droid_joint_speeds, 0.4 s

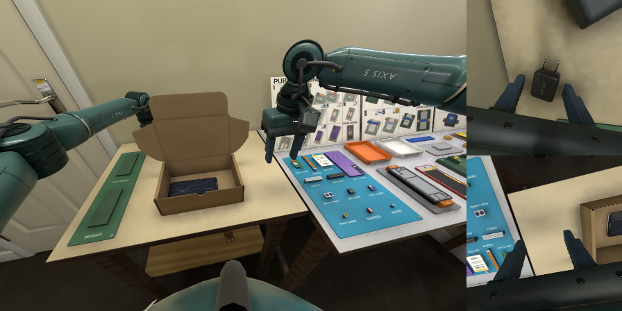R joints 112 35 -94 102 -71 95 -125, 429 -123 155, -1 -1 -100, -21 98 0, 58. L joints 91 28 -97 42 -86 71 -84, 684 303 24, 27 -4 -96, -95 13 -27, 58. Torso joints 260. Base. Head 0 38. Camera 116 0 400, 79 0 -62, 0 -100 0

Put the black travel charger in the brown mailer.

[0.00, -0.01, 0.00, -0.01, 0.00, 0.00, 0.00, 0.48, -0.03, -0.03, 0.01, -0.06, 0.01, -0.02, -0.03, 0.47, -0.001, 0.000, 0.000, 0.000, 0.00, 0.00]
